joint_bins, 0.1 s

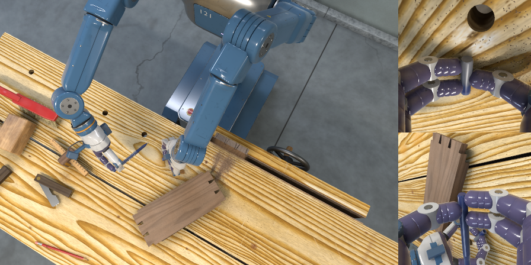R joints 134 -7 64 54 -54 80, 726 -18 137, 31 62 -72, -6 -74 -67, 2, tips 0 -11 129, 12 8 131, -12 8 131. L joints 137 -12 85 37 -50 -151, 611 67 3, 6 -34 -94, 71 67 -20, 5, tips 0 13 129, 12 -10 130, -12 -9 130. Torso joints 726. Camera 744 257 1040, -24 -13 -96, -49 87 0

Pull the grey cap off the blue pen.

128 128 128 128 128 128 0 128 128 128 128 128 128 128 128 128 128 128 127 128 128 128 15 128 130 128 128 126 128 128 126 128 128
